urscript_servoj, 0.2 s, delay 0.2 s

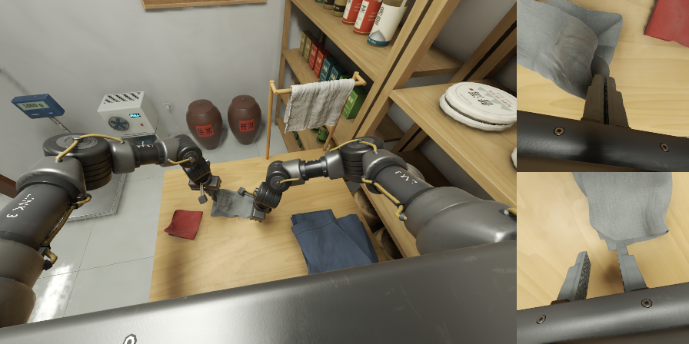R joints 62 15 -106 91 -48 -32 84, 447 -40 875, 16 23 -96, 94 -34 8, 33. L joints 74 14 -112 75 -57 -12 -42, 545 128 912, 8 -5 -100, 22 97 -3, 2. Torso joints 937. Base. Head -9 54. Camera 122 -11 1623, 58 -9 -81, -15 -99 0
servoj([1.0779, 0.2608, -1.8541, 1.5811, -0.8386, -0.5502, 1.4641]) # right
rq_move(179) # right
servoj([1.2935, 0.2421, -1.9491, 1.3129, -0.9915, -0.2041, -0.7245]) # left
rq_move(250) # left
set_torso([0.937])
set_base([0.000, 0.000, 0.0000])
set_head([-0.1488, 0.9490])

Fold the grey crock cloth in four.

servoj([1.0848, 0.0372, -1.9233, 1.3865, -0.9890, -0.5965, 1.4311]) # right
rq_move(242) # left
set_base([0.000, 0.000, 0.0001])
set_head([-0.1507, 0.9486])
